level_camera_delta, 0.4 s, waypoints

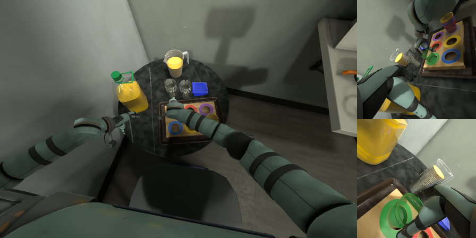R -62 660 309, 0 100 0, -12 0 99, 80, tips 13 -7 104, 18 85 106, 3 86 105. L -265 556 178, 0 100 0, -56 0 -83, 81, tips 13 10 103, 18 -89 104, 3 -89 105. Base. Head 9 50. Camera 1158, -5 94 34, 100 5 0

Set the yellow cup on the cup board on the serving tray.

R500479500500500500499t500500500i500501500m500500500 L500500500 B500500500
